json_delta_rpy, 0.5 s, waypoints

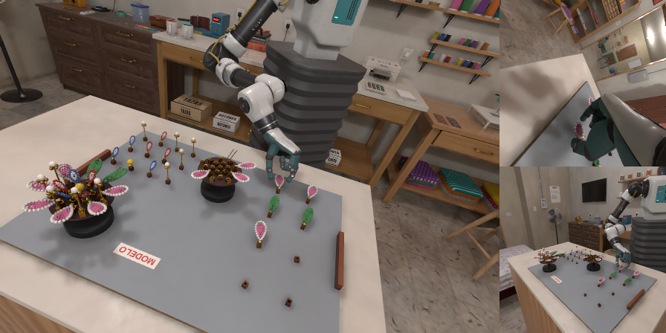R 389 -285 39, 39 -14 -91, 42 90 4, 22, tips 15 21 124, 15 72 126, 7 44 74, -10 40 66, -21 39 59. Base. Camera 852 -617 475, -71 36 -60, 33 93 16

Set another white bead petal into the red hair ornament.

{"arm": {"position": {"x": 0.2, "y": -0.3, "z": -3.1}, "grip": 0.15, "thumb": {"thumb_x": 0.0, "thumb_y": 5.0, "thumb_z": 0.0}, "index": {"index_x": 0.0, "index_y": -6.0, "index_z": 0.0}, "middle": {"middle_x": 0.0, "middle_y": 0.1, "middle_z": -0.7}, "ring": {"ring_x": 0.0, "ring_y": 0.1, "ring_z": -0.8}, "little": {"little_x": -0.6, "little_y": 0.1, "little_z": -0.5}}, "base": {"forward": 0.0, "left": 0.1, "turn_left": 0.0}}
